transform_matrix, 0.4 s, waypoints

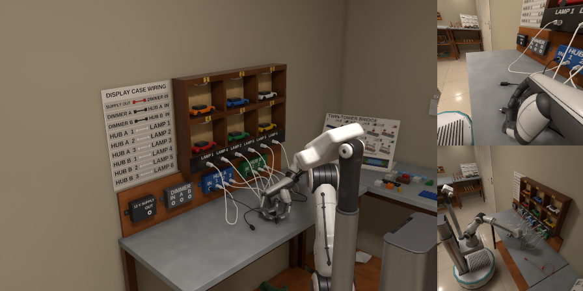R 490 -231 10, -35 34 -87, 68 73 1, 0, tips 24 51 155, 27 79 157, 9 62 94, -14 58 84, -31 58 80. Base. Camera -479 896 835, 72 -62 -31, -66 -75 -4
matrix: -0.640 0.685 -0.349 0.490 0.596 0.729 0.338 -0.231 0.486 0.008 -0.874 0.010; gripper: 0.000; thumb: 0.024 0.051 0.155; index: 0.027 0.079 0.157; middle: 0.009 0.062 0.094; ring: -0.014 0.058 0.084; little: -0.031 0.058 0.080
base: 0.000 0.000 0.000

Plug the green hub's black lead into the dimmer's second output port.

matrix: -0.622 0.694 -0.363 0.483 0.598 0.720 0.351 -0.235 0.505 0.001 -0.863 0.012; thumb: 0.025 0.062 0.150; index: 0.027 0.069 0.152; middle: 0.009 0.063 0.091; ring: -0.015 0.060 0.081; little: -0.031 0.060 0.076
